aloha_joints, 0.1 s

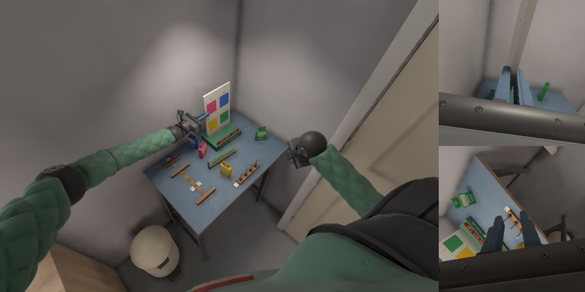R joints -25 38 15 132 26 -88 114, 488 -512 1014, 38 -18 -91, -90 14 -41, 27. L joints 60 6 -96 53 37 31 29, 909 -283 999, 34 -94 4, -94 -34 0, 8. Torso joints 938. Base. Head -23 49. Camera 134 -36 1693, 60 -25 -76, -39 -92 0
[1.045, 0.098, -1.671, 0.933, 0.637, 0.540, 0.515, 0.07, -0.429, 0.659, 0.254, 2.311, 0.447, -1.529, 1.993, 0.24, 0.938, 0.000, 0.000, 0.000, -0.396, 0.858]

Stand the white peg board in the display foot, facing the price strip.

[1.050, 0.089, -1.680, 0.922, 0.635, 0.532, 0.526, 0.00, -0.429, 0.659, 0.255, 2.310, 0.448, -1.528, 1.992, 0.24, 0.938, 0.000, 0.000, 0.000, -0.397, 0.858]
